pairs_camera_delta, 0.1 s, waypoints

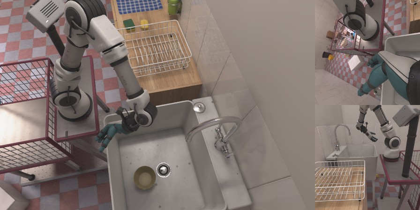R -227 154 852, -64 77 -6, -38 -25 89, 80, tips 15 2 126, 21 95 126, 4 98 125, -12 99 122. Camera 1327, 1 -47 -88

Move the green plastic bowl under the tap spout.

position x=+5 y=+9 z=+16 rotation rx=-1.9 ry=+5.3 rz=+0.0 grip=-8 thumb thumb_x=+0 thumb_y=+10 thumb_z=+1 index index_x=+0 index_y=-7 index_z=+1 middle middle_x=+0 middle_y=-6 middle_z=+0 ring ring_x=+0 ring_y=-2 ring_z=+0
